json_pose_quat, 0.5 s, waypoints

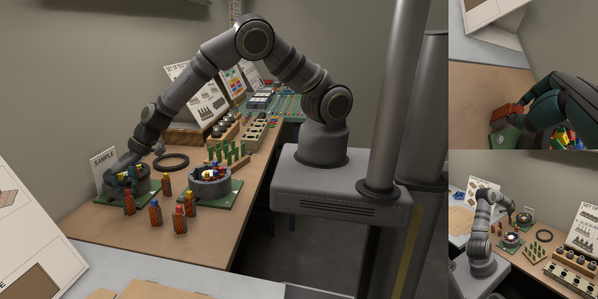R 554 235 894, 0 0 -100, 78 63 0, 4, tips 13 26 105, 13 50 105, 5 36 62. Base. Camera 84 770 1274, 30 -87 -38, -95 -31 -5
{"arm": {"position": [0.554, 0.235, 0.894], "rotation": [0.001, -0.431, -0.902, -0.002], "gripper": 0.004, "thumb": [0.013, 0.026, 0.105], "index": [0.013, 0.050, 0.105], "middle": [0.005, 0.036, 0.062]}, "base": [0.000, 0.000, 0.000]}

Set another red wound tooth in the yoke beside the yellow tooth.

{"arm": {"position": [0.554, 0.235, 0.930], "gripper": 0.000, "thumb": [0.014, 0.038, 0.101], "index": [0.015, 0.038, 0.101], "middle": [0.005, 0.037, 0.057]}, "base": [0.000, 0.000, -0.001]}
